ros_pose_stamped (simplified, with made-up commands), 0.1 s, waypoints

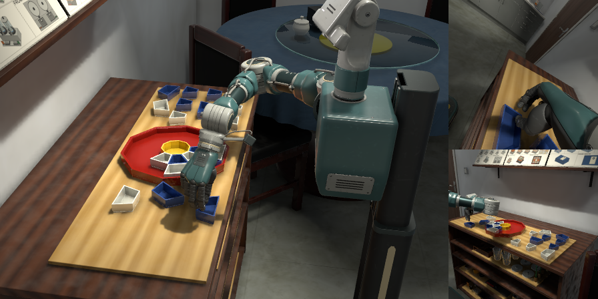R 385 2 72, 1 0 -100, 30 95 0, 14, tips 15 32 124, 23 61 125, 6 61 125, -10 41 66, -22 39 60. Base. Camera 174 1239 944, 11 -86 -49, -99 -14 3
pose: {position: {x: 0.3846, y: 0.0024, z: 0.0717}, orientation: {x: 0.151, y: 0.989, z: 0.000, w: 0.004}}
gripper: {position: 0.0143}
thumb: {thumb_x: 0.0152, thumb_y: 0.0318, thumb_z: 0.1238}
index: {index_x: 0.0234, index_y: 0.0614, index_z: 0.1253}
middle: {middle_x: 0.0065, middle_y: 0.0609, middle_z: 0.1251}
ring: {ring_x: -0.0102, ring_y: 0.0407, ring_z: 0.0661}
little: {little_x: -0.0216, little_y: 0.0389, little_z: 0.0595}
base: {forward: 0.0000, left: 0.0000, turn_left: 0.000}

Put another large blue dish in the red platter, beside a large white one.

pose: {position: {x: 0.3800, y: 0.0067, z: 0.0691}, orientation: {x: 0.148, y: 0.989, z: 0.000, w: 0.005}}
gripper: {position: 0.0154}
thumb: {thumb_x: 0.0152, thumb_y: 0.0311, thumb_z: 0.1248}
index: {index_x: 0.0234, index_y: 0.0615, index_z: 0.1253}
middle: {middle_x: 0.0055, middle_y: 0.0613, middle_z: 0.1252}
ring: {ring_x: -0.0103, ring_y: 0.0408, ring_z: 0.0661}
little: {little_x: -0.0214, little_y: 0.0389, little_z: 0.0596}
base: {forward: 0.0000, left: 0.0002, turn_left: 0.000}
